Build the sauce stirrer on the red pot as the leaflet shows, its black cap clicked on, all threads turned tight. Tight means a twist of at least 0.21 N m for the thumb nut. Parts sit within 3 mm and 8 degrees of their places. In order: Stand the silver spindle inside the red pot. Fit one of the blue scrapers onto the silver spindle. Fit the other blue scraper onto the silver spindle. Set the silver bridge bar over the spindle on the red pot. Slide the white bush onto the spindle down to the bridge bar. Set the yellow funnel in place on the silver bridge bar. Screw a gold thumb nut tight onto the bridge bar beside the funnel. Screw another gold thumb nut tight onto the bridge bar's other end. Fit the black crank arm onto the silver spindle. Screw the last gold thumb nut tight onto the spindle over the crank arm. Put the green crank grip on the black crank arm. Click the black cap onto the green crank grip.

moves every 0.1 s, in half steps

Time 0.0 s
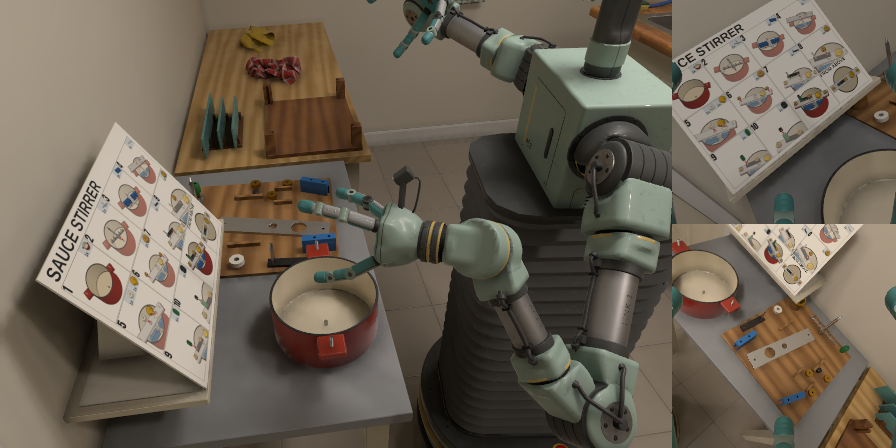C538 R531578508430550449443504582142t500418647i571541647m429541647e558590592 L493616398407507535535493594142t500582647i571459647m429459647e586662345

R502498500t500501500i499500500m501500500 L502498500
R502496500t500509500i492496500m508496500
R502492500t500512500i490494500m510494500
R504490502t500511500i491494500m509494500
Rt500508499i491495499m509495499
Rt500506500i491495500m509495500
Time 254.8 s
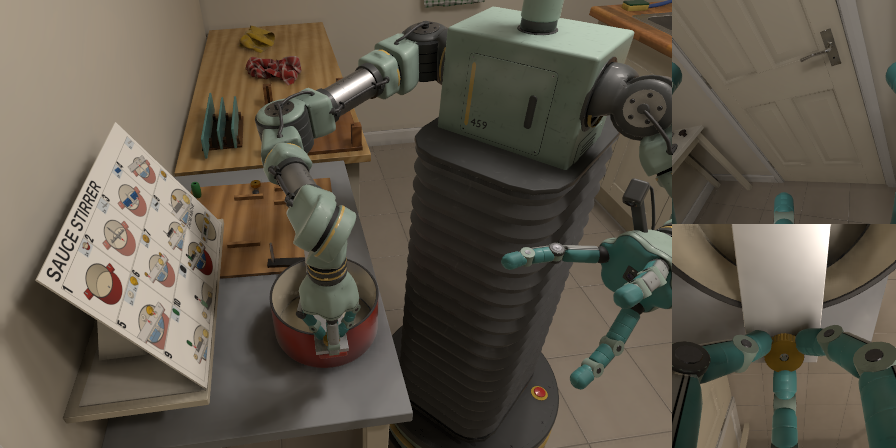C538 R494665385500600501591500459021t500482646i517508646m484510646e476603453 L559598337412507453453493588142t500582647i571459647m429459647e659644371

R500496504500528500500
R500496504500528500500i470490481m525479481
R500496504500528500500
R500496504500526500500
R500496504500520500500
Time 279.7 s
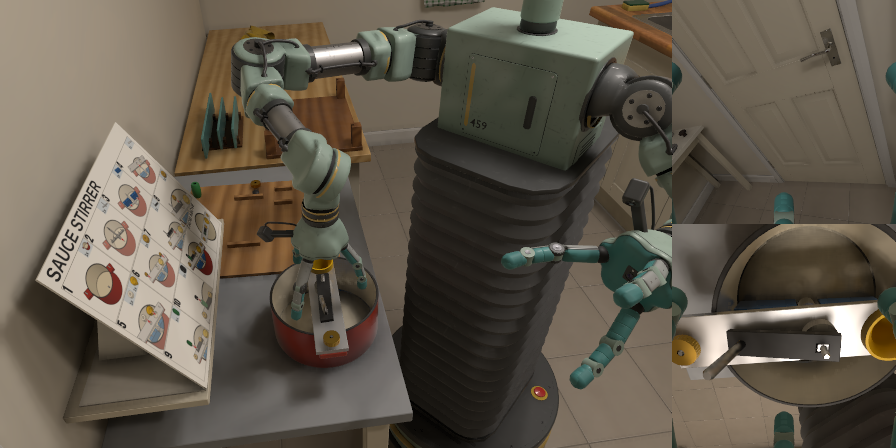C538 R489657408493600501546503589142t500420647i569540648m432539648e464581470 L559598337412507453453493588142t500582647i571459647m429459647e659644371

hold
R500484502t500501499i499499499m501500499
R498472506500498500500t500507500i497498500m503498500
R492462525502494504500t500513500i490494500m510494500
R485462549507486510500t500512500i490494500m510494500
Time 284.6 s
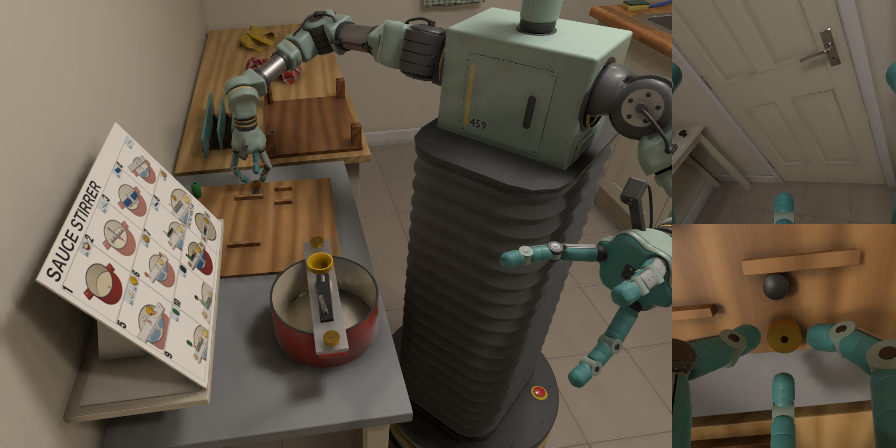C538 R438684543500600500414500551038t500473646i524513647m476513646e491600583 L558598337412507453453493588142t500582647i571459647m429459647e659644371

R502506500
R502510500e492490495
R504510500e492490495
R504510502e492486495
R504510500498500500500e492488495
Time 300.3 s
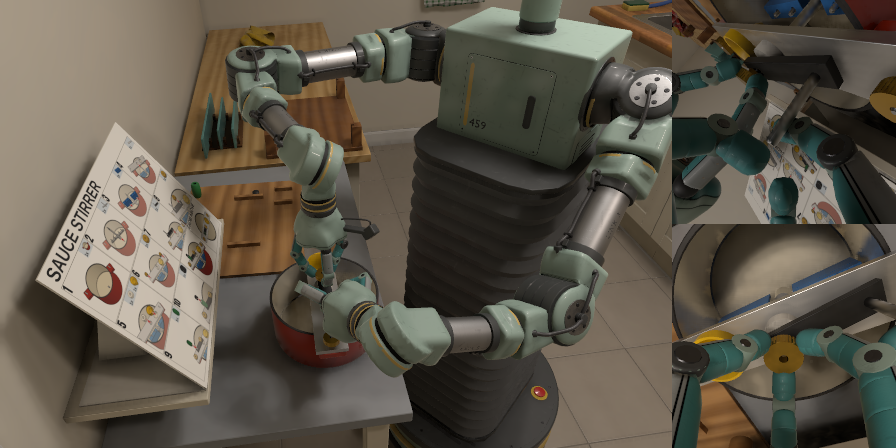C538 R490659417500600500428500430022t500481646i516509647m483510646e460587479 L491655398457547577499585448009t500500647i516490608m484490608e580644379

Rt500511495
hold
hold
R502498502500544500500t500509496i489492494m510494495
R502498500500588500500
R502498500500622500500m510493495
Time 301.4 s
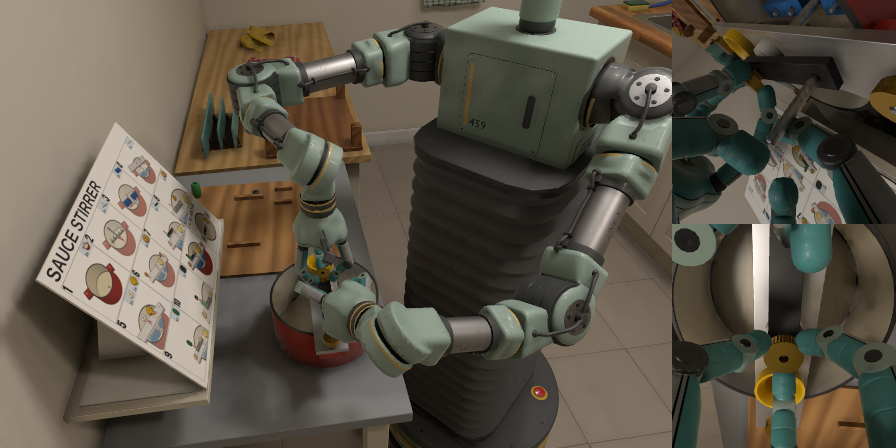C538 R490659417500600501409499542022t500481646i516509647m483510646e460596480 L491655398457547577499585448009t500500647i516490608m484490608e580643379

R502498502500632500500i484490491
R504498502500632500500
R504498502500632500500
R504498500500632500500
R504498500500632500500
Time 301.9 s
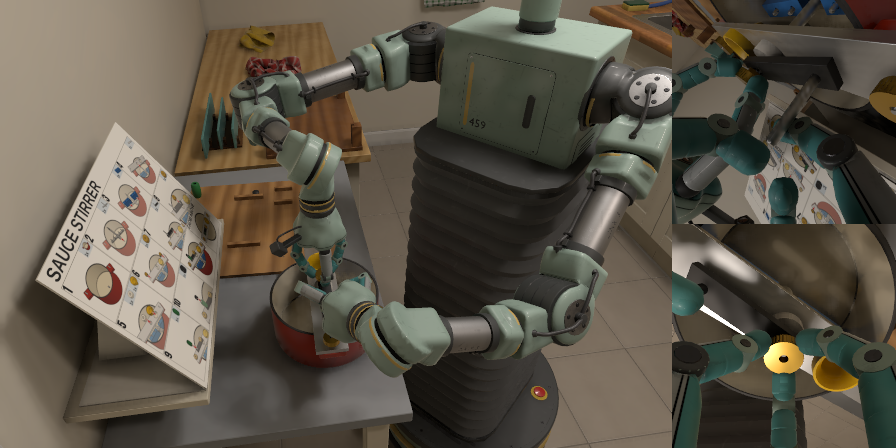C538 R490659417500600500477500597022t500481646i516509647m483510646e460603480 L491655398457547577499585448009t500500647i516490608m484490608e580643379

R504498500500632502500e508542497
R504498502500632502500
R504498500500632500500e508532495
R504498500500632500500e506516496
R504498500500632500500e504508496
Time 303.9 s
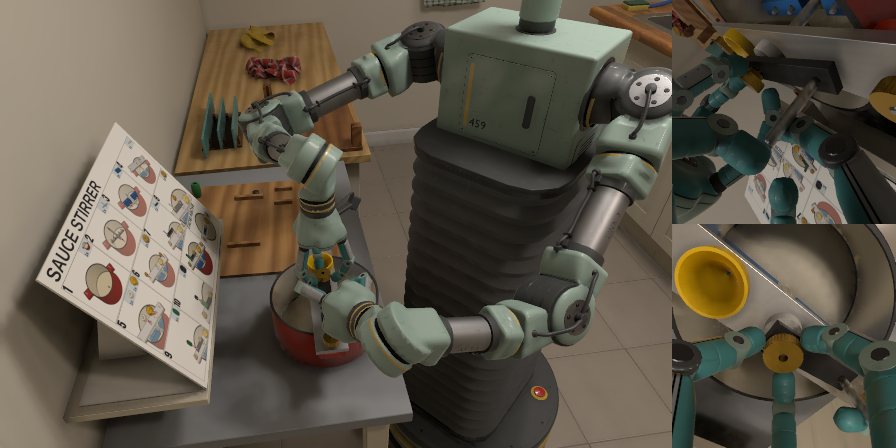C538 R490659417500600500528500404030t500476646i520511647m480511646e463614480 L491655398457547577499585448010t500500647i516490608m484490608e580644379

R504496502500498500500t500499500m499501500
R504496502500486500500
R502494502500466500500t500499500
R502494502500430500500
R502494500500398500500i500501499
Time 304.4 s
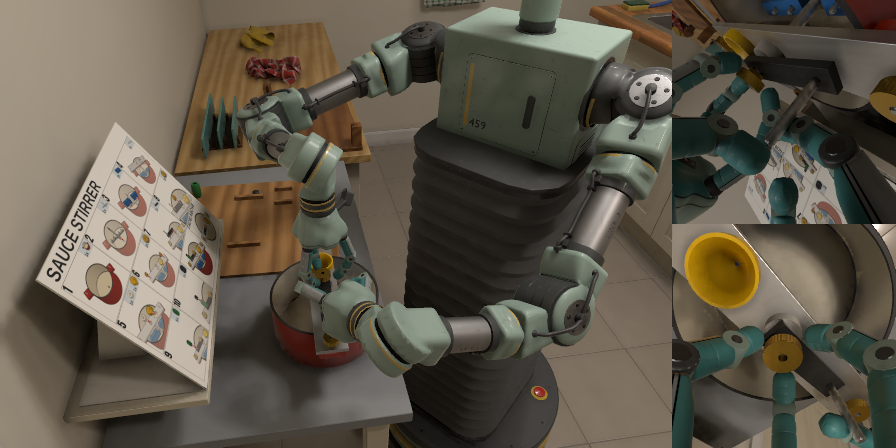C538 R490659417500600500553500415034t500475646i522512647m479512646e462613480 L491655398457547577499585448010t500500647i516490608m484490608e580644379

R502496500498376500500
R502496500498368500500i500501500
R502498502500366500500
R502498502500366500500
R502498502500368500500
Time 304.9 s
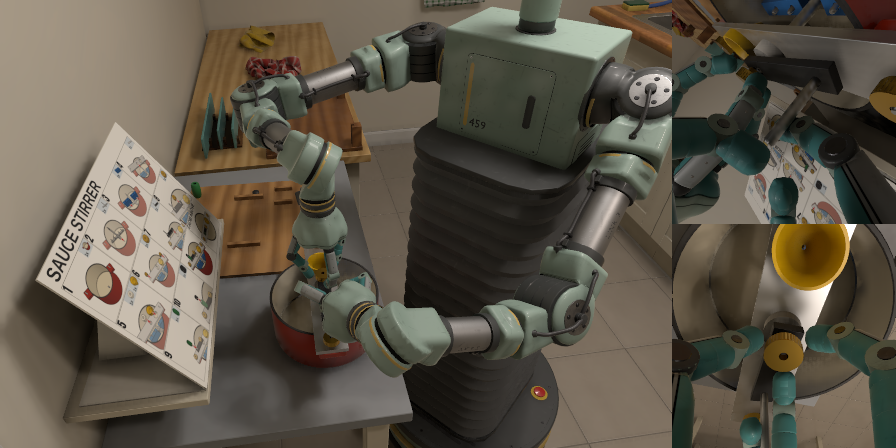C538 R490659417501600500600499498034t500475646i522513647m479512646e460604480 L491655398457547577499585448009t500500647i516490608m484490608e580644379

R502496502500368500500
R502496502500366500500
R502496500500366500500
R502498500500366500500
R502496500500366500500
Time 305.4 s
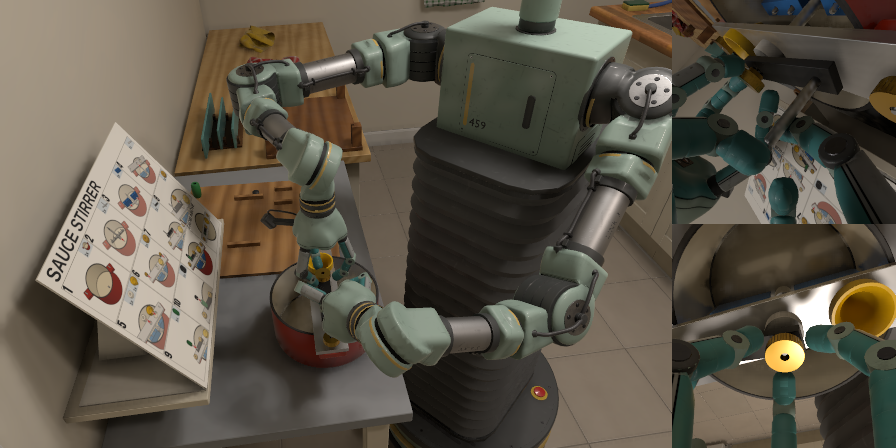C538 R490659417500600501555499584034t500475646i522513647m479512646e460595480 L491655398457547577499585448010t500500647i516490608m484490608e580644379

R502496502500366500500
R502496502500366500500
R504498502500368500500
R504498500500368498500
R504496500500366498500
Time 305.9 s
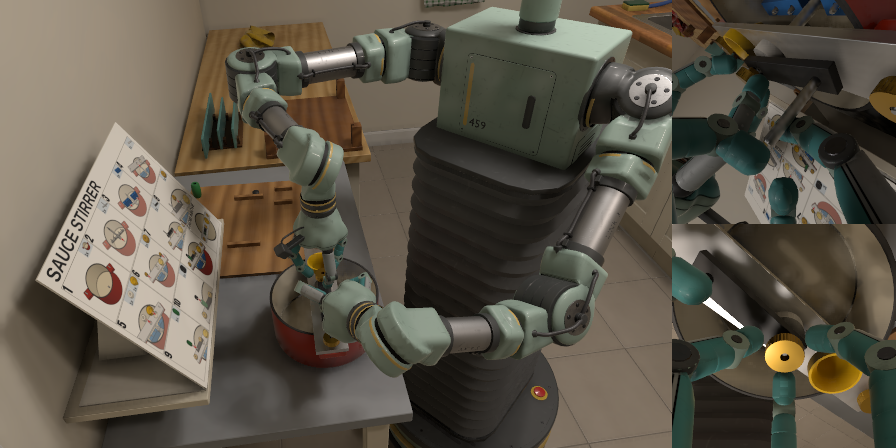C538 R490659417500600501458499591034t500475646i522513647m479512646e460587479 L491655398457547577499585448010t500500647i516490608m484490608e580644379

R502496500500366500500
R502496502498366500500
R502498502500366500500
R502498502500366500500
R502498500500366500500
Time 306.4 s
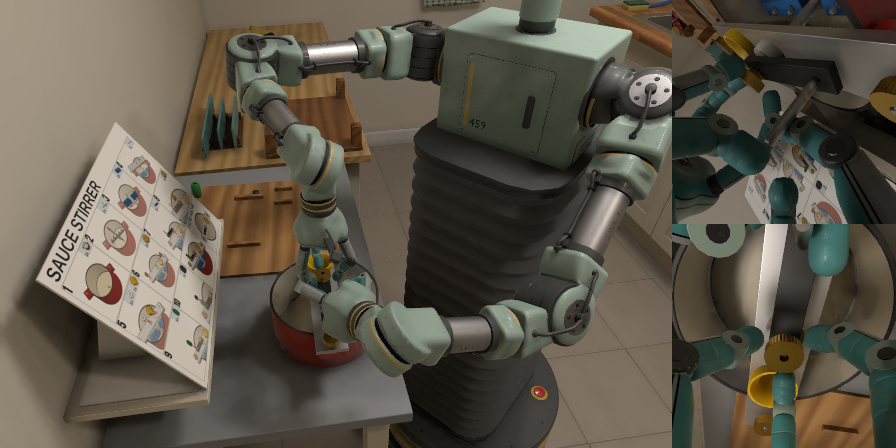C538 R490658417499600500401499512034t500475646i522513647m479512646e461581478 L491655398457547577499585448010t500500647i516490608m484490608e580644379

R502498502500366500500
R502496502500366500500
R502496502500366500500
R502496500500366500500
R502498502500366500500
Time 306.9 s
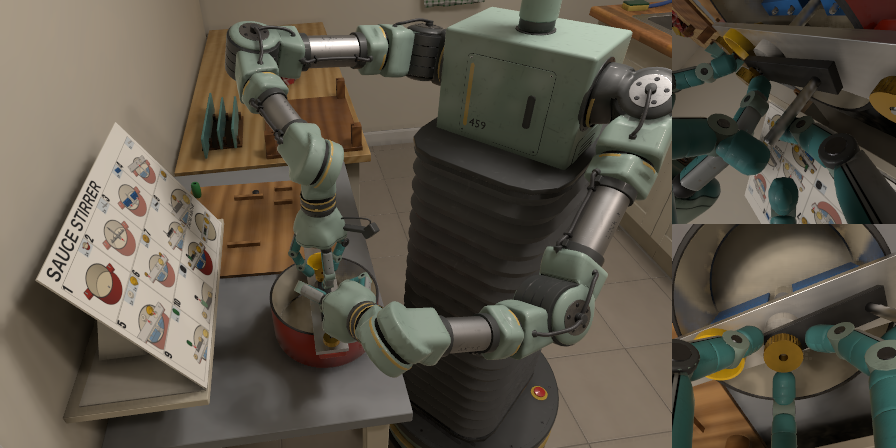C538 R490658417500600500430499429034t500475646i522513647m479512646e462576477 L491655398457547577499585448010t500500647i516490608m484490608e580644379

R502498500500374500500
R502498502500412500500
hold
R502496502500486500500
Rt500504500i496498500m503498500
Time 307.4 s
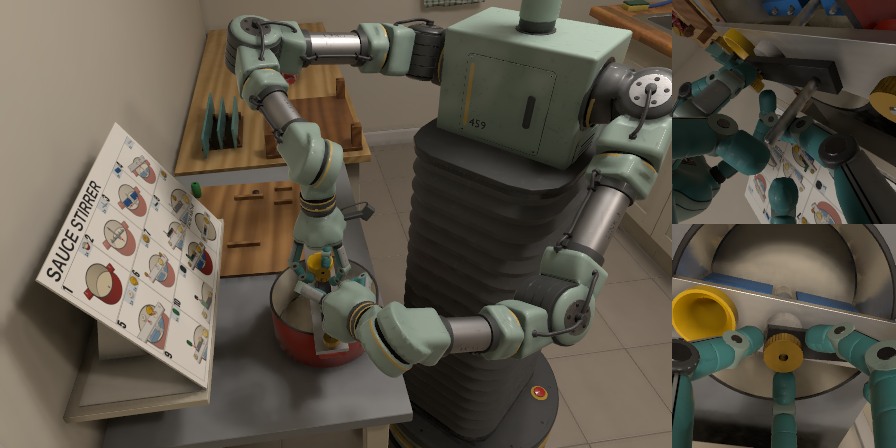C538 R490659417500600500482500402034t500475646i522513647m479512646e462573476 L491655398457547577499585448010t500500647i516490608m484490608e580644379

hold
Rt500504500i495497500m503498500
Rt500504500i495497500m503498500
Rt500504500i495497500m503498500
Rt500501500i499499499m500500501
Rt500505498i493496496m506497497
Rt500510495i487492492m512493493
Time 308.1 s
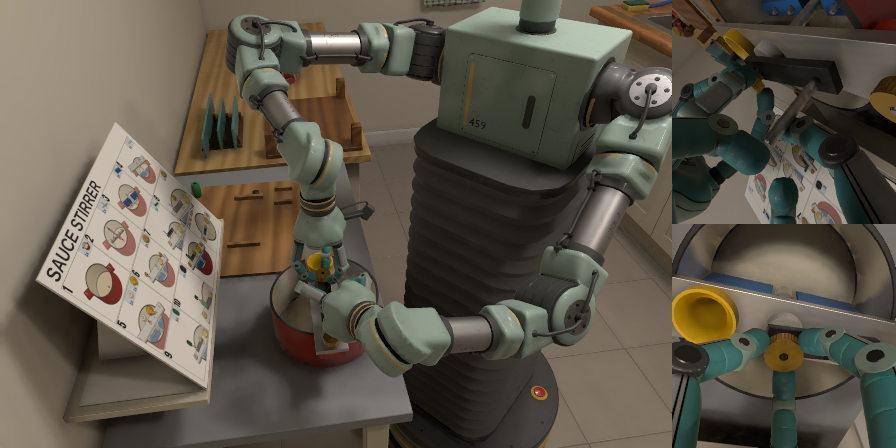C538 R490658417500600500482500402025t500480647i517510647m482510647e463573476 L491655398457547577499585448010t500500647i516490608m484490608e580644379

Rt500513494i483490491m516490491
Rm515491492
hold
hold
R504496500500546500500
R502496500500592500500
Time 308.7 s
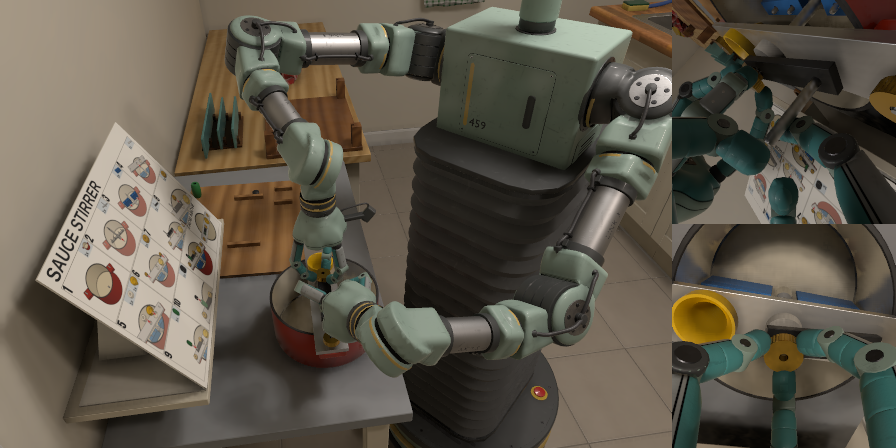C538 R490659417500600500469500405022t500481646i516509646m483510646e462573476 L491655398457547577499585448010t500500647i516490608m484490608e580644379

R502496500500626500500
R502498502500632500500
R502498502500634500500e494532502 Lt500499500
R502498502500634500500
R502496502500636500500
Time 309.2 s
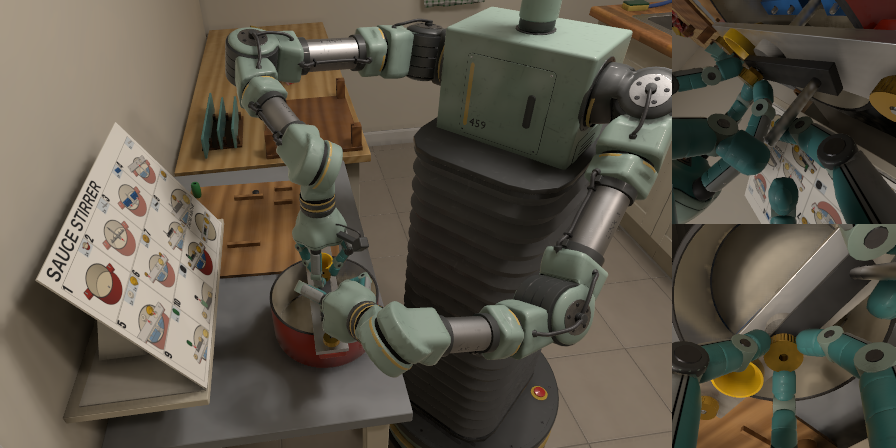C538 R490659417500600500403500475022t500481646i516509646m483510646e461578478 L491655398457547577499585448009t500500647i516490608m484490608e580643379

R504496502500636502500 Lt500500499
R504498502500634502500
R504498500500634500500
R502496502500634500500
R502496502500636500500
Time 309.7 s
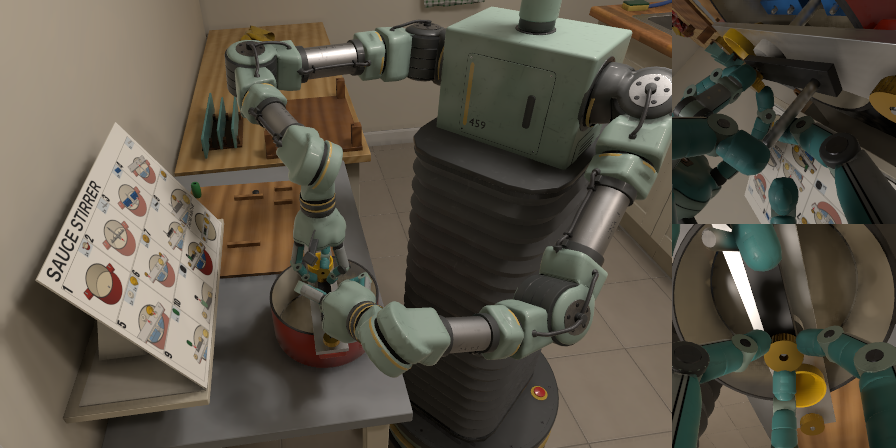C538 R490659417500600500428500569022t500481646i517509646m484510646e460584478 L491655398457547577499585448009t500500646i516490608m484490608e580643379

R502498502500636500500
R504498500500634500500t500512494i484492491m513490492
R504496500500634500500 Lt500500501
R504496500500634500500
R502496502500636500500
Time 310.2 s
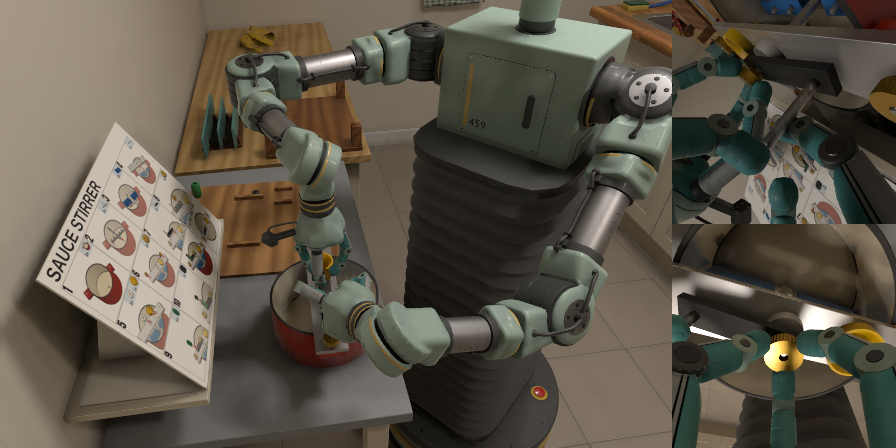C538 R490659417501600500521500598022t500481646i516509646m483509646e460591480 L491655398457547577499585448009t500500647i516490608m484490608e580643379

R504498502500634500500
R504496500500634500500
R504496500502634500500
R502496500502636500500
R502496500500636500500e506544498
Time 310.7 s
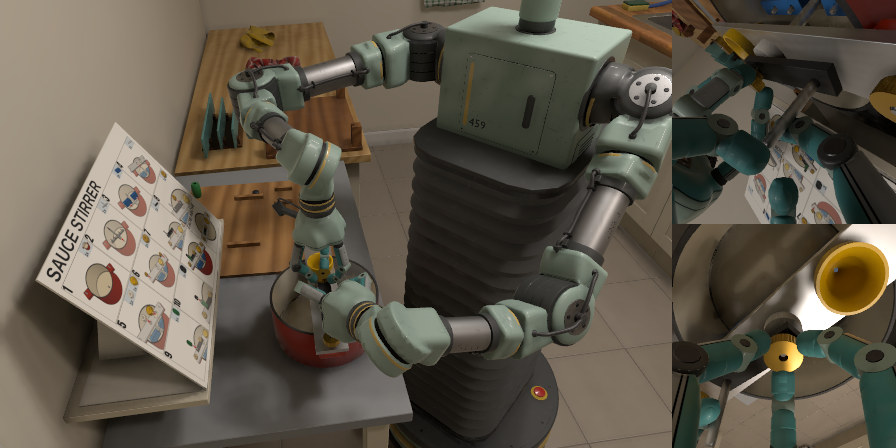C538 R490659417501600500594499533022t500481646i516509646m483509646e460598480 L491655398457547577499585448009t500500647i516490608m484490608e580643379

R502496500500634502500 Lt500499499
R504498502500634500500
R504496502500634500500
R502496502500634500500i485492492m515492492
R502496500500634500500
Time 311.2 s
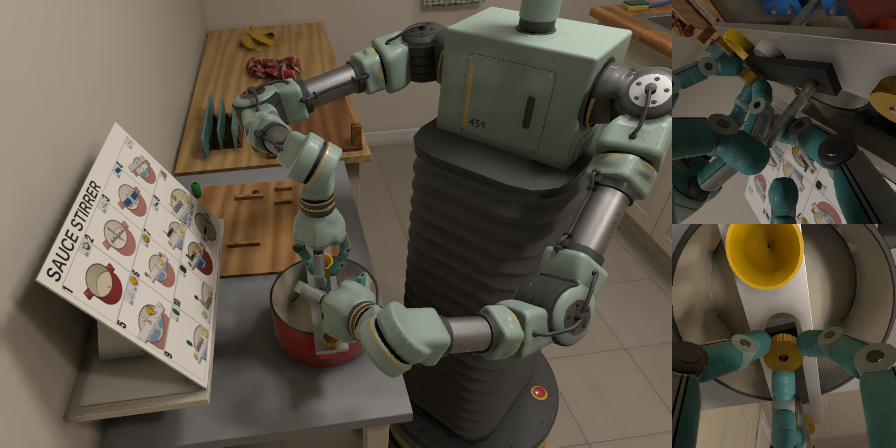C538 R490659417501600500584499445022t500481646i516509646m483509646e461607481 L491655398457547577499585448010t500499646i516490608m484490608e580644379

R502496500500628500500t500509496i489494495m511494495 Lt500501500
R504496500500590500500t500503499i496498499m504497499
R504496502500546500500t500499500i500501500m499500500
Rt500498500i501501500m498500500
R502498502t500497499i502502499m497501499
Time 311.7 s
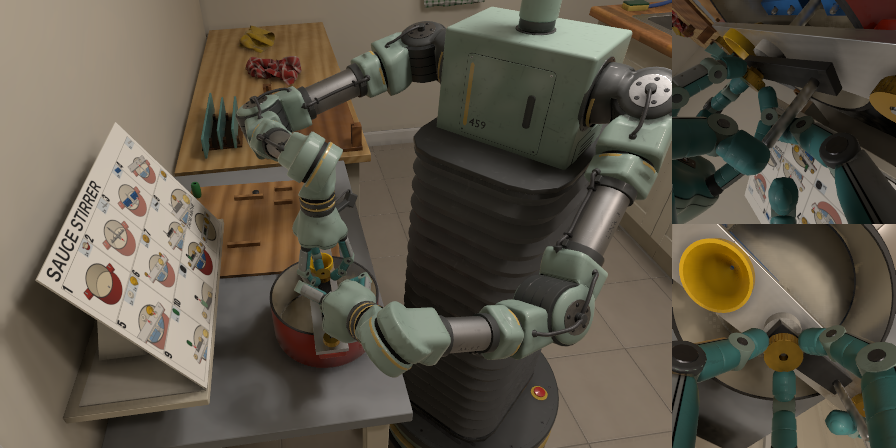C538 R490659417501600499538499407026t500479646i518510647m481511646e462612480 L491655398457547577499585448009t500500646i516490608m484490608e580643379

hold
Rt500498500
Ri502501500m499501500
R502498500500498502500t500499501i502501501m499501501
R502496500500486502500t500499501i502501501m499501501
R502496500500466500500m499501501
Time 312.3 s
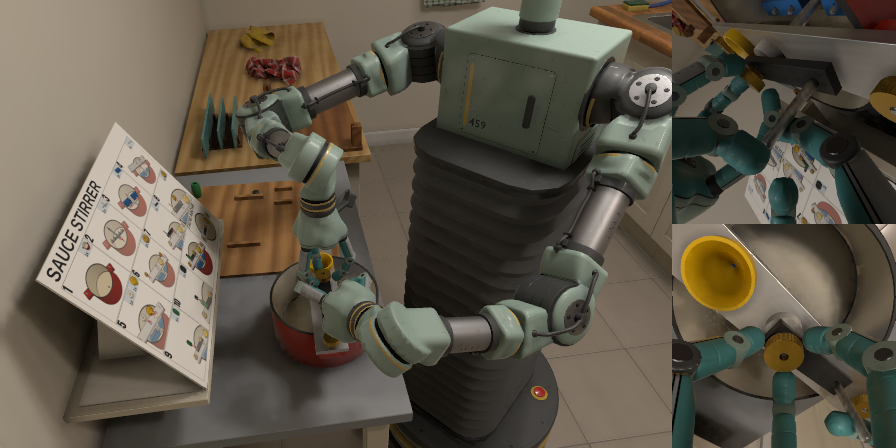C538 R490659417500600500542500409033t500476647i521512647m479512646e462612480 L491655398457547577499585448009t500500646i516490608m484490608e580643379

R502496502500430500500t500499500i501500500
R502496502500396500500
R502496502500374500500
R504496500500366500500
R502498500500364500500
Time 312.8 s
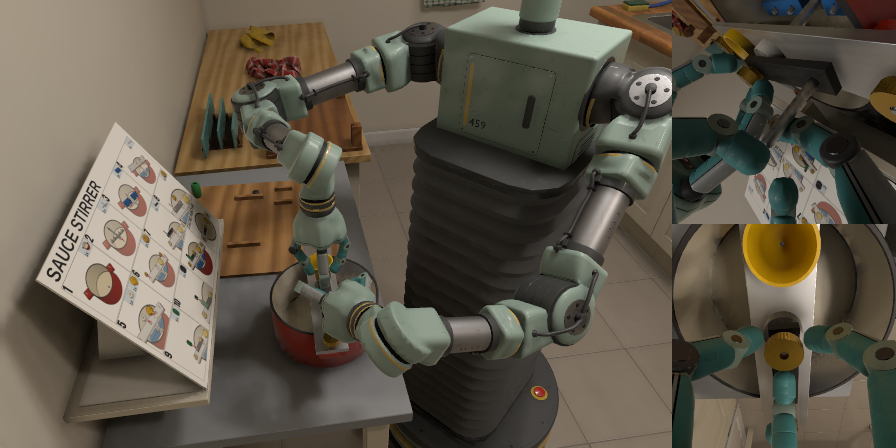C538 R490659417501600500595499469034t500475647i521512647m479513647e461605480 L491655398457547577499585448009t500500646i516490608m484490608e580643379

R502498502500364500500
R502496502500364500500
R502496502500364500500
R502496500500362500500
R502498500500362500500e500470494
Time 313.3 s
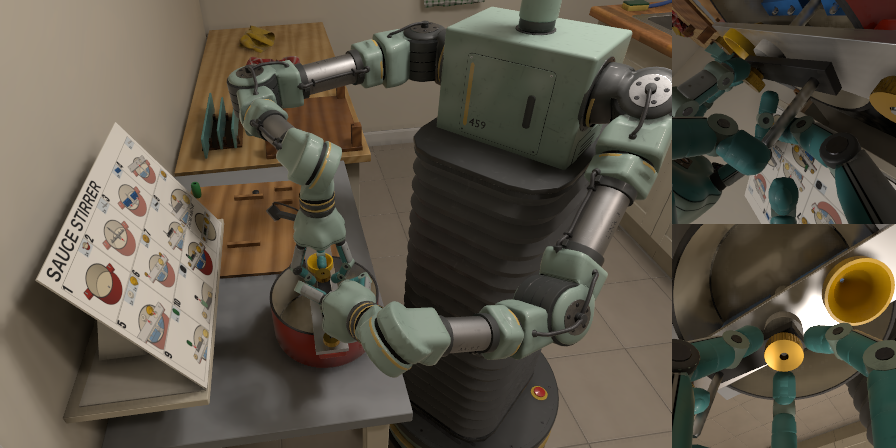C538 R490658417500600500582499558034t500475647i521512647m479513647e460596480 L491655398457547577499585448009t500500646i516490608m484490608e580644379

R502498500500364500500
R504498502500364500500
R504496502500364500500
R504496502500364500500
R502496502500364500500
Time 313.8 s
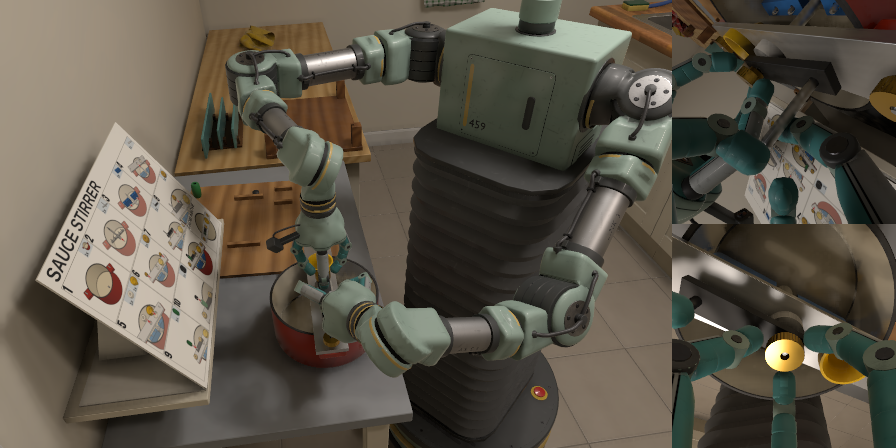C538 R490659417500600501482499598034t500475647i521512647m479513647e460589479 L491655398457547577499585448009t500500646i516490608m484490608e580644379

R502496500500362500500
R502496500500362500500
R502498502500362498500
R502496502500364498500
R502498502500364500500
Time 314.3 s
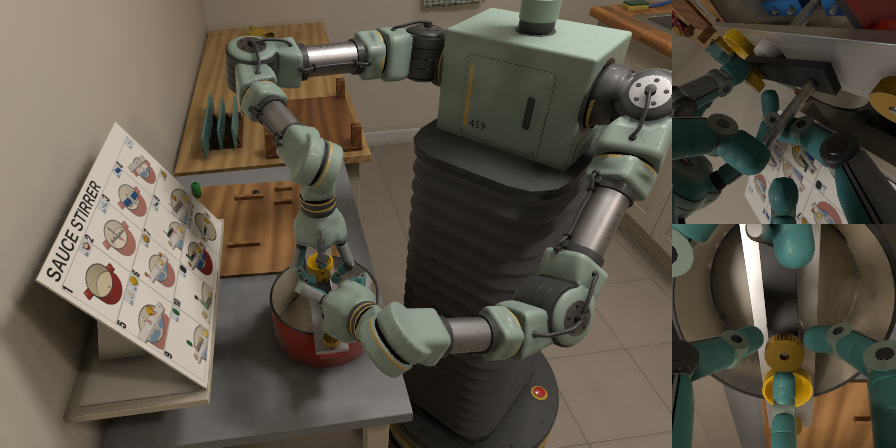C538 R490659417500600501410500543034t500475647i521512647m479513647e461582478 L491655398457547577499585448009t500500646i516490608m484490608e580644379

R502496500500364500500
R502498502500364500500
R502498502500364500500
R502498502500364500500
R504496500500362500500
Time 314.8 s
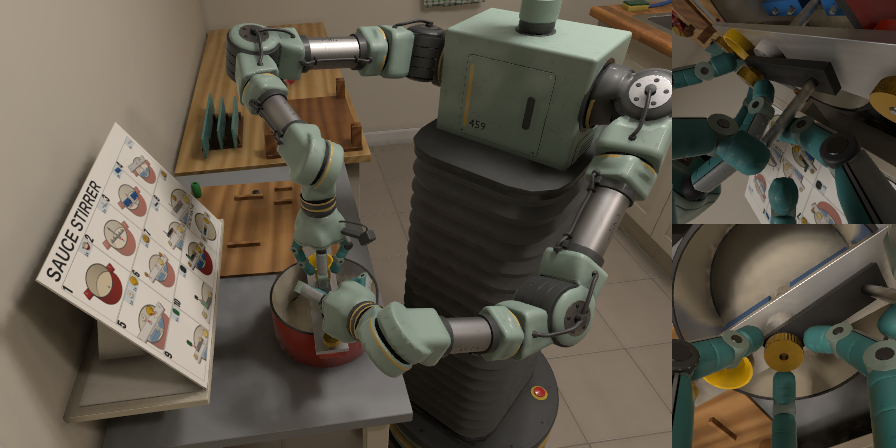C538 R490659417499600500423500437034t500475647i521512647m479513647e462576477 L491655398457547577499585448009t500500646i516490608m484490608e580644379

R504496500500370500500
R502496502500408500500
R502498502
hold
Rt500504500i496498500m504498500
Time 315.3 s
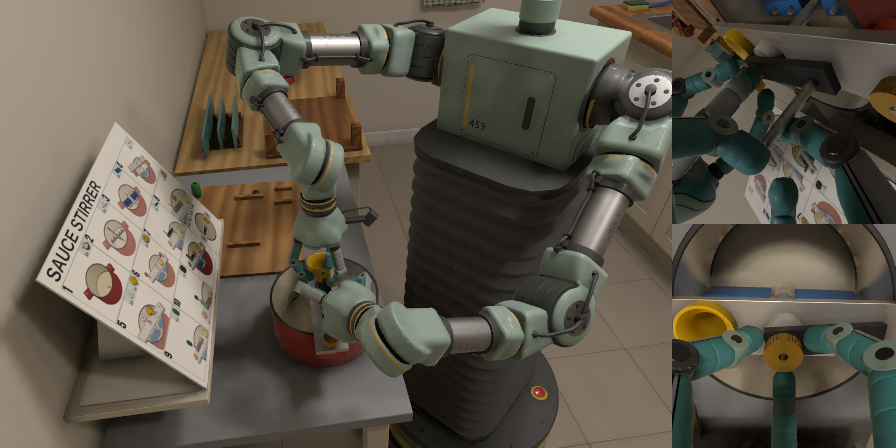C538 R490658417500600500463500407034t500475647i521512647m479513647e462574476 L491655398457547577499585448009t500500646i516490608m484490608e580644379

Rt500505500m504497500
Rt500505500i496497500m504497500
R502496502500500500500t500505500i495497500m504497500
Rt500499500i495497500m501500500
Rt500503499i496498498m505497498
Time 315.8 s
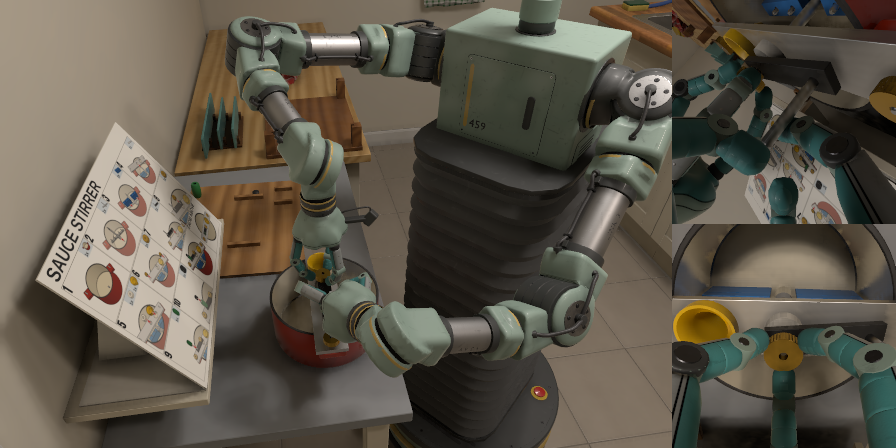C538 R490658417500600500463500407025t500479647i517510648m482511647e462574476 L491655398457547577499585448009t500500646i516490608m484490608e580644379

Rt500509496i490494494m511494494
Rt500514494i485491491m517490491
R502498500i484491491m517490491
hold
hold
hold
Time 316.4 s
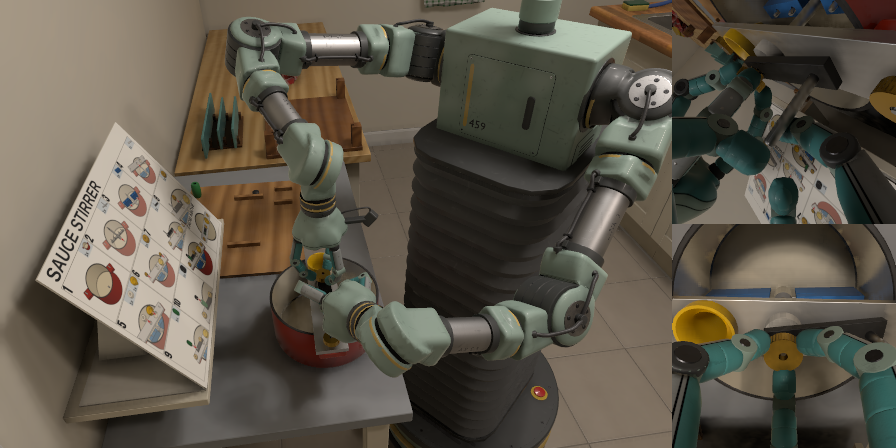C538 R490659417500600500463500407022t500481646i516509646m483510646e462574476 L491655398457547577499585448009t500500646i516490608m484490608e580644379

R502496502500544500500m515490491
R502496502500588500500
R502496502500620500500
R502496502500628500500
R504496502500630500500
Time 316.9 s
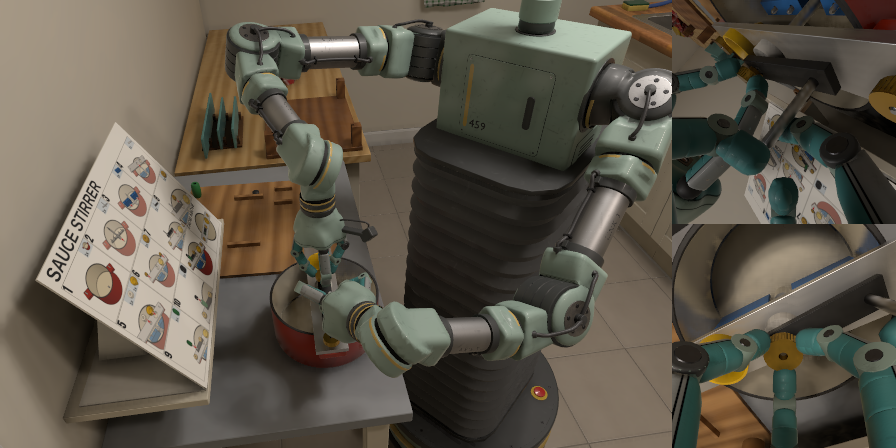C538 R490659417500600500417500444022t500480646i517508646m484510646e462576477 L491655398457547577499585448009t500500646i516490608m484490608e580644379

R504496500500630500500 Lt500500501
R504498500500630502500
R504496502500630502500e496532500
R504498502500630502500i483494491m514489492 Lt500499500
R502496502500630500500
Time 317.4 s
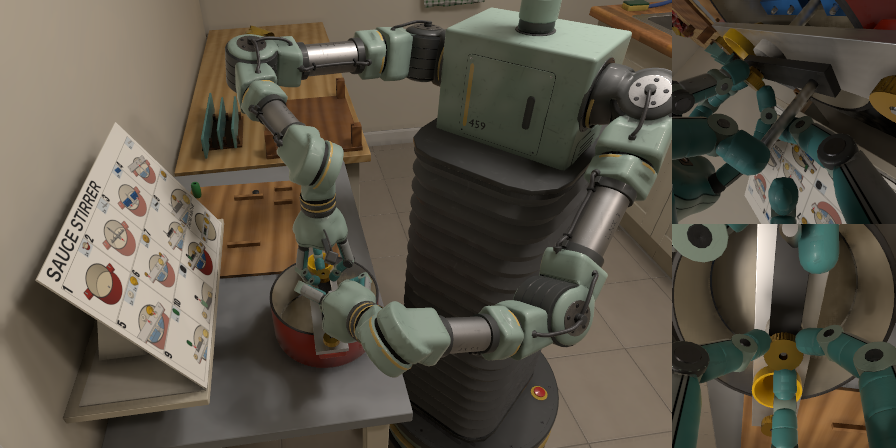C538 R490659417500600500408499538022t500481646i517508646m484510646e461582478 L491655398457547577499585448009t500500647i516490608m484490608e580644379

R502498502500630500500
R502496500500630500500
R504496500500632500500 Lt500500499
R504496500500632500500
R502496502500630502500
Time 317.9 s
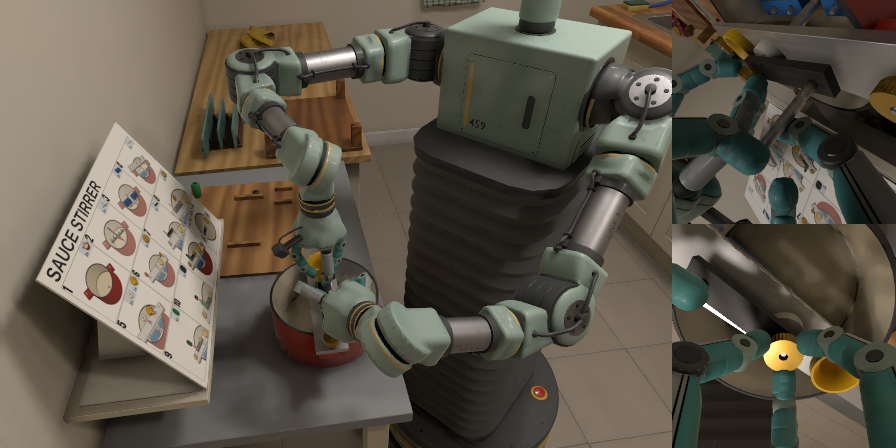C538 R490659417501600500481500598022t500481646i516509646m483510646e460589479 L491655398457547577499585448009t500500646i516490608m484490608e580644379

R504498502500630502500
R504496500500630502500
R504496500500630500500
R502496500500630500500
R502496502500630500500
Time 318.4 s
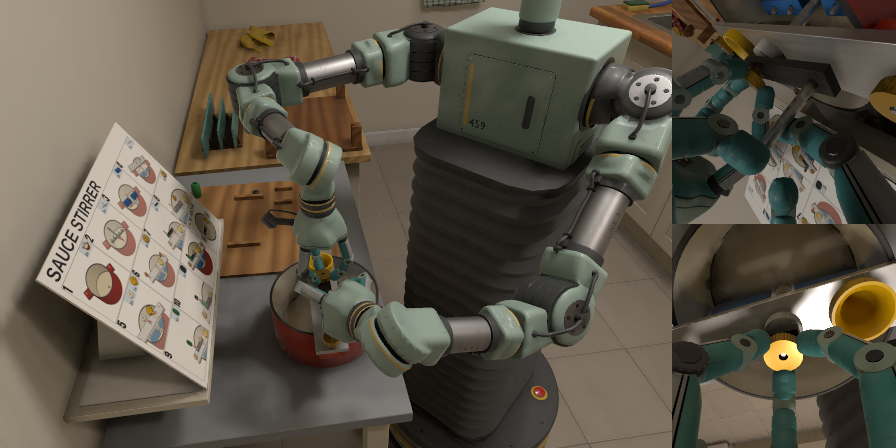C538 R490659417500600500571500570022t500481646i516509646m483510646e460595480 L491655398457547577499585448009t500500646i516490608m484490608e580644379

R502498502500630500500
R502498502500630500500 Lt500501501
R502496500500630500500i484493492m514488492
R502496500500630500500
R504498500500630500500
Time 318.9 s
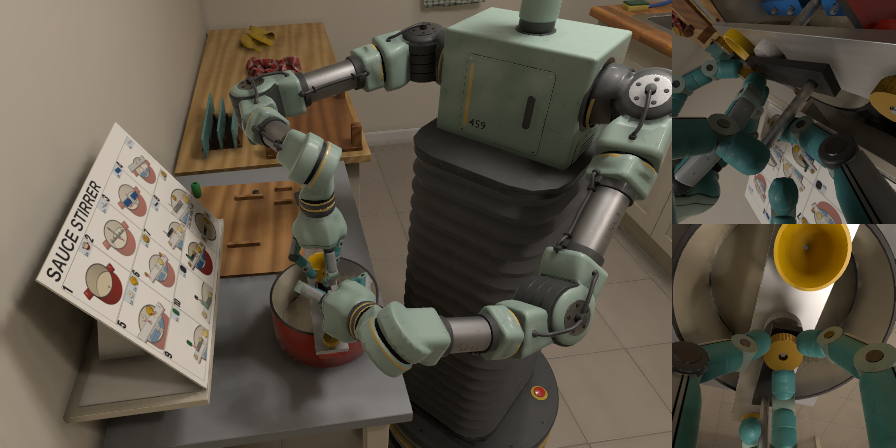C538 R490659417501600500598499479022t500481646i516509646m483509646e460603481 L491655398457547577499585448010t500500647i516490608m484490608e580644379

R504498502500630500500e510544495
R504498502500630500500
R502498502500624500500t500510496i488494494m511492494 Lt500499500
R502496500500586500500t500503498i496498498m504497498
R502496500500544500500t500499500i501500500m499500500 Lt500499499
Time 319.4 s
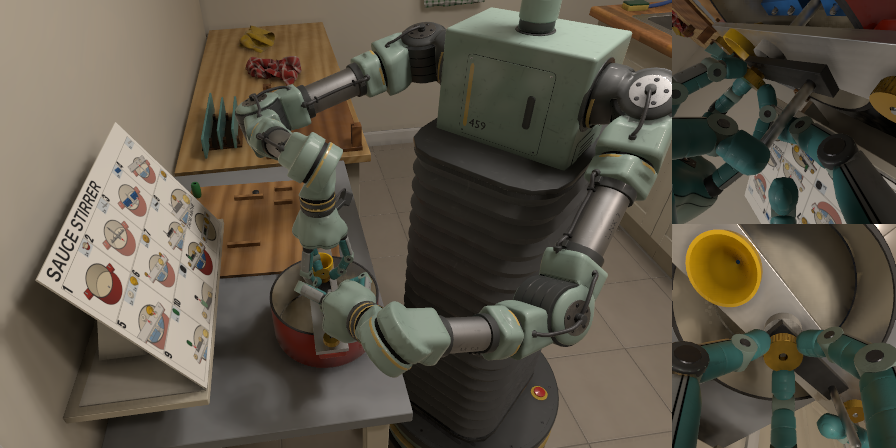C538 R490659417500600499543499410023t500480646i516509646m483510647e462611480 L491655398457547577499585448009t500500647i516490608m484490608e580644379

Rt500498500i502501500m498501500
Rt500497500i502502500m497501500
R502498502500500500500t500496500i502502500m497501500
Rt500497500m497501500
Ri502501500m498501500
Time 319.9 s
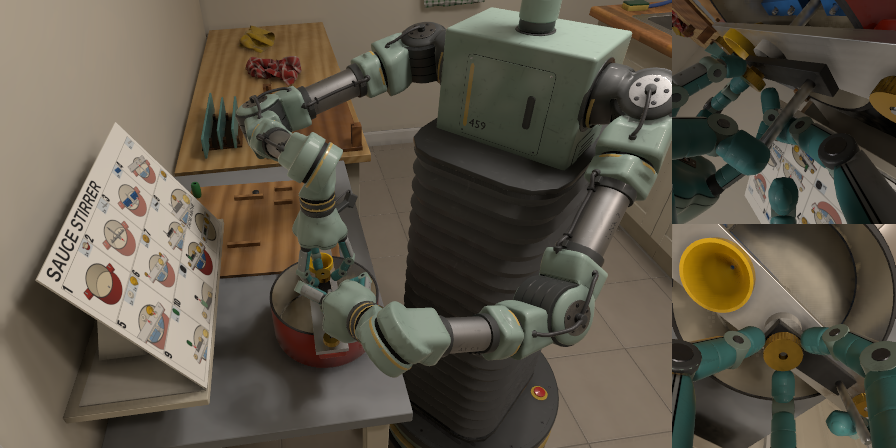C538 R490659417500600499538499407030t500476646i519511646m480511647e462612480 L491655398457547577499585448010t500499646i516490608m484490608e580644379

R502496502500492500500i502501500m499501500
R502496500500454500500
R502496500500410500500m500501500
R504498502500378500500
R504498502500366500500
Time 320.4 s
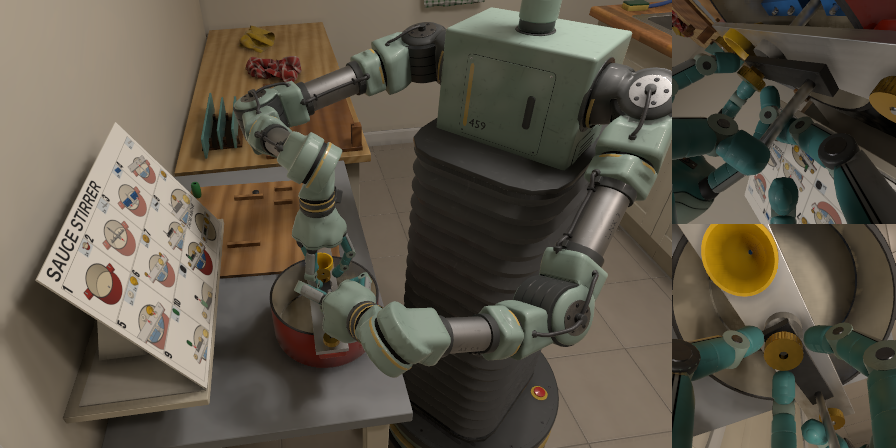C538 R490659417500600500573499431034t500475646i521512647m478512647e461608481 L491655398457547577499585448010t500499646i516490608m484490608e580644379

R504498502500364500500
R502496500500364500500
R502496502500364500500
R502496502500364500500
R502498502500362500500
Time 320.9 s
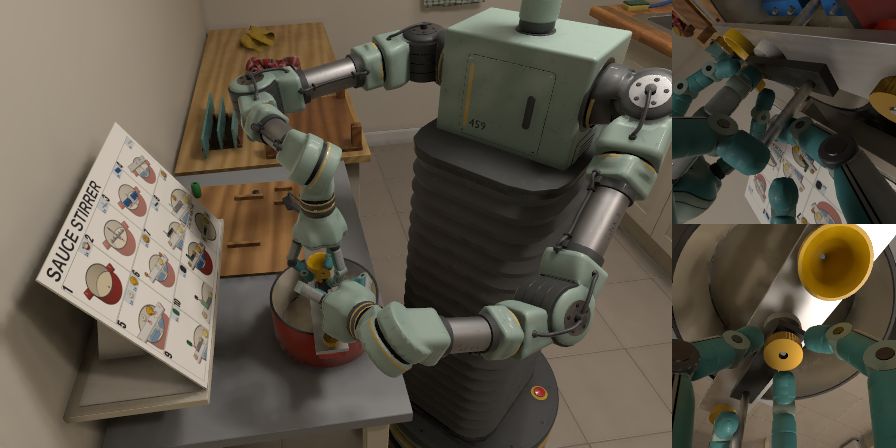C538 R490659417501600500596499527034t500475646i522512647m478513647e460599480 L491655398457547577499585448010t500499646i516490608m484490608e580644379

R502498500500362500500
R502498500500364500500
R502496500498364500500
R502496502498364500500
R504496502500362500500
